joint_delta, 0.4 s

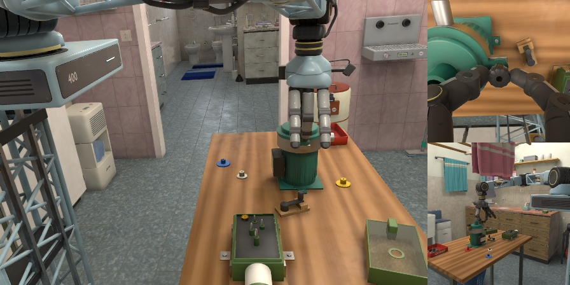R joints 43 86 81 114 -90 80 168, 641 110 188, 0 0 -100, -11 -99 0, 23, tips 0 -24 176, 30 126 155, 0 23 179, -30 126 156. Torso joints 680. Base. Camera 486 -658 488, -8 92 -39, 100 6 -7

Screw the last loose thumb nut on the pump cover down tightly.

R499497498500502497451503t500496500i500500500m500500499r500500500 B500500500
